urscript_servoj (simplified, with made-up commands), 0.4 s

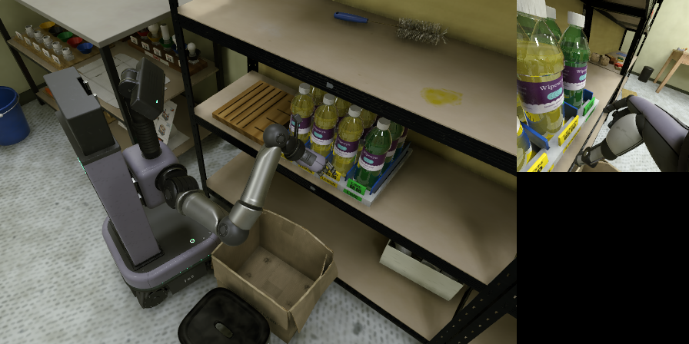R joints 156 79 74 97 68 105 -93, 425 -437 718, 53 15 -83, 27 -96 0, 52, tips 12 -5 104, 12 84 105, 5 37 62, -8 33 55. Torso joints 197. Base. Camera -167 -947 1521, 39 55 -74, 82 -58 0
servoj([2.7222, 1.3843, 1.2950, 1.6866, 1.1906, 1.8269, -1.6250])
rq_move(89)
set_thumb([0.012, -0.005, 0.104])
set_index([0.012, 0.084, 0.105])
set_middle([0.005, 0.037, 0.062])
set_ring([-0.008, 0.033, 0.055])
set_torso([0.197])
set_base([0.000, 0.000, 0.0000])

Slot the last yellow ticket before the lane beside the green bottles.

servoj([2.7237, 1.4089, 1.4906, 1.6854, 1.1750, 2.0021, -1.7300])
rq_move(88)
set_ring([-0.008, 0.034, 0.055])
set_base([0.000, 0.000, -0.0003])
